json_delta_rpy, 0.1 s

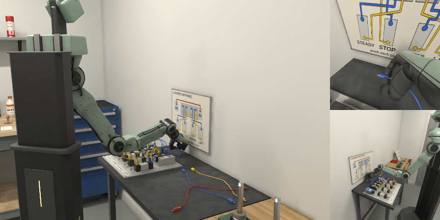R 678 -361 31, 36 32 -88, 67 -75 0, 0, tips 22 41 127, 24 69 129, 8 53 78, -13 49 69. Base. Camera -1187 -768 651, 95 24 -19, 25 -97 0

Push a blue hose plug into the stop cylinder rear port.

{"arm": {"thumb": {"thumb_x": 0.0, "thumb_y": 3.0, "thumb_z": -0.1}, "index": {"index_x": 0.0, "index_y": -2.0, "index_z": 0.0}, "ring": {"ring_x": 0.0, "ring_y": 1.5, "ring_z": -0.8}}}
